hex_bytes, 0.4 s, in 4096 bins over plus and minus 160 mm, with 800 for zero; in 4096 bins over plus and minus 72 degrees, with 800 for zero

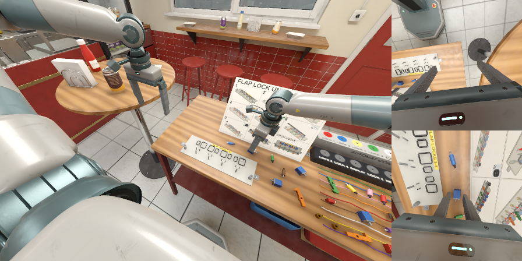R 284 525 368, 0 100 0, 65 0 76, 38. L -179 344 444, 0 100 0, -88 0 48, 128. Base. Camera 574, 0 75 67, 100 0 0

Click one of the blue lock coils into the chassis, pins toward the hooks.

7EB7F48BE8017FE7F2B3F800800800800800800000800800800
